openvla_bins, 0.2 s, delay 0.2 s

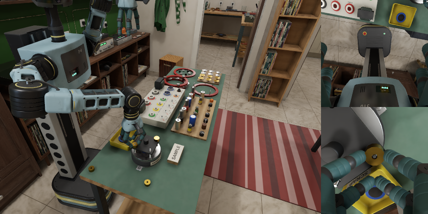R -119 148 810, -3 83 55, -86 26 -43, 18, tips 18 -17 131, 19 17 131, -19 7 127, -19 -7 127. L -134 -337 800, -3 83 56, -19 55 -82, 112, tips 19 66 131, 19 -66 131, -19 -66 131, -19 66 131. Base. Camera 680, 3 -83 -56

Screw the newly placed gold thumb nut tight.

124 129 127 130 75 92 69 128 124 128 128 132 128 128 133 129 128 123 129 128 128 128 128 128 128 255 128 128 128 128 128 128 128 128 128 128 128 128 128 128 128
